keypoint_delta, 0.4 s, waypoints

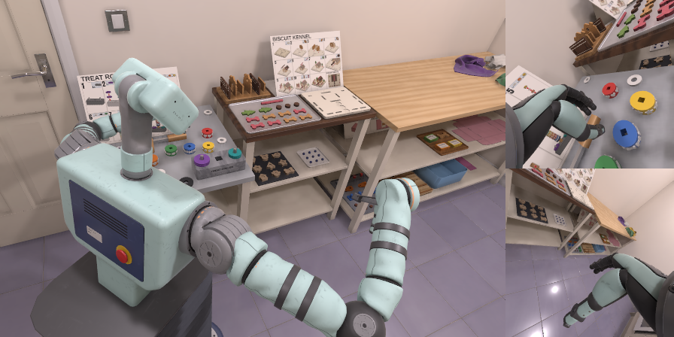R 396 675 600, 0 100 0, 53 0 85, 81, tips 13 -10 103, 18 89 104, 3 90 105. L -226 827 1192, 12 99 7, -16 9 -98, 28, tips 13 -19 104, 20 -60 105, 5 -59 105. Base. Camera 942, 5 65 75, 100 -8 0

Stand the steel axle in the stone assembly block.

R500500500t500500500i500500500 L412531528525498513480497519t500501500i500500500m500500500 B500500500
